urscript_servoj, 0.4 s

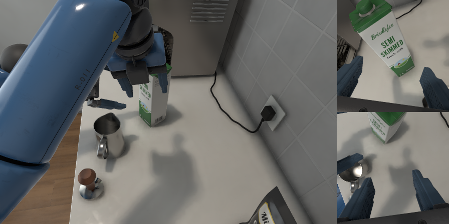R joints -19 47 75 0 -104 144, 697 -1 268, 31 11 -94, 79 -58 19, 63. L joints -6 16 95 9 -54 134, 702 123 173, 81 -21 -54, -51 -71 -48, 94. Torso joints 818. Camera 486 -270 565, 50 46 -73, 75 -65 10
servoj([-0.3344, 0.8266, 1.3172, 0.0018, -1.8073, 2.5173]) # right
rq_move(85) # right
servoj([-0.1018, 0.2717, 1.6609, 0.1624, -0.9460, 2.3470]) # left
rq_move(0) # left
set_torso([0.818])

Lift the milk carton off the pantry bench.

servoj([-0.3787, 0.8547, 1.2785, 0.0005, -1.7785, 2.8941]) # right
rq_move(113) # right
servoj([-0.1066, 0.2633, 1.5535, 0.1914, -0.7287, 2.8095]) # left
